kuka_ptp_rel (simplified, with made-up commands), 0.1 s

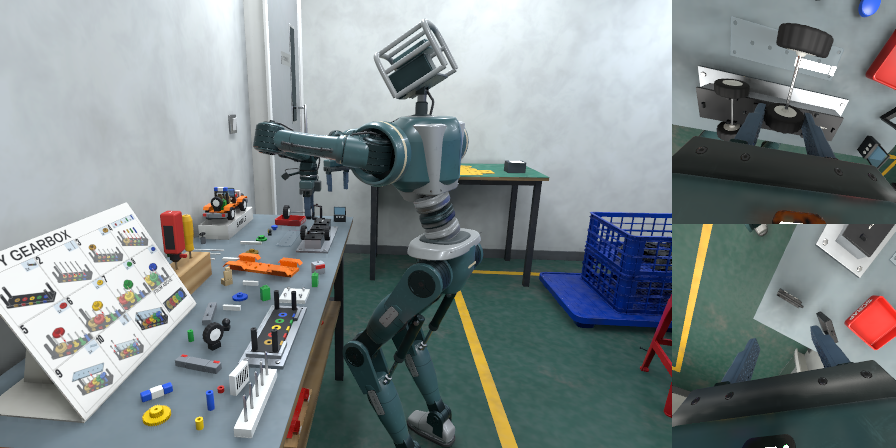R joints 96 38 -100 90 -83 85 67, 499 -186 939, -4 1 -100, 28 96 0, 72. L joints 100 29 -109 106 -86 75 106, 421 91 904, 0 0 -100, 51 -86 0, 50. Torso joints 375. Base. Camera -613 1260 1298, 59 -76 -27, -79 -61 -1

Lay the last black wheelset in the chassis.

R: PTP_REL {A1 -0.10, A2 0.48, A3 -0.26, A4 1.11, A5 -1.01, A6 -0.58, A7 -0.41}
L: PTP_REL {A1 -0.06, A2 -3.44, A3 0.64, A4 -0.09, A5 0.21, A6 -0.04, A7 3.34}
L: GRIP(41.0)
